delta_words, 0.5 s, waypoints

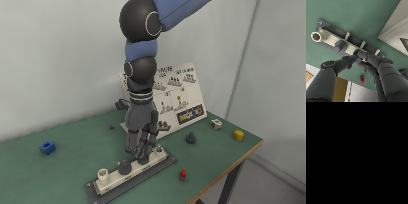R -27 355 366, 0 100 0, 50 0 86, 2, tips 0 -12 176, 15 11 177, -15 13 178. Base. Camera 439, 1 45 89, 100 -2 0

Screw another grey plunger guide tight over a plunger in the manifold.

R left 2 up 1 away 4 cw 57 close 2t500512495i500493497m500487495 B500500500
